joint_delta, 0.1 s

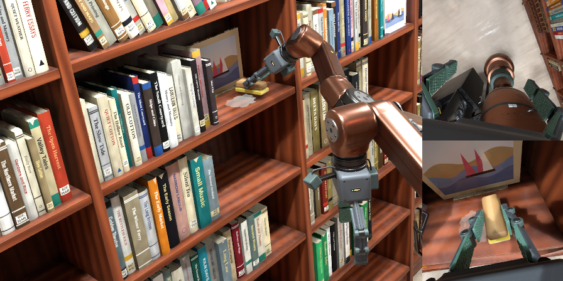R joints 127 1 98 113 100 63 123, 580 -586 372, 60 -54 -59, -67 -75 0, 40. L joints 112 77 -61 114 130 -110 71, 433 235 289, 0 0 -100, 0 -100 0, 138. Torso joints 480. Camera 629 1240 1027, 6 -90 -42, -99 0 -13

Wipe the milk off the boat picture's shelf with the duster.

R535457465528423532540491 L500501500500500500500500
